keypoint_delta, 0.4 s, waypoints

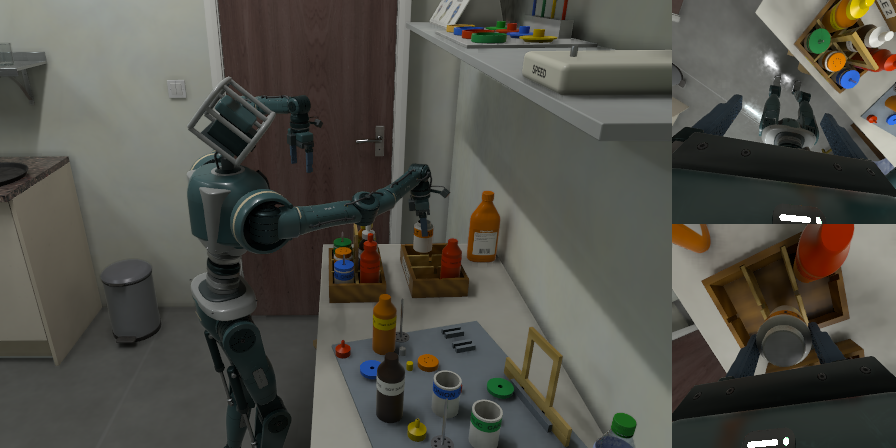R 305 782 1702, 14 99 -1, -10 0 -99, 66. L -127 567 1784, 0 100 0, 50 0 -87, 110. Base. Camera 982, 0 41 91, 100 1 0

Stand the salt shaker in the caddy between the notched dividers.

R501537500499500496499500505 L499500500 B500500500
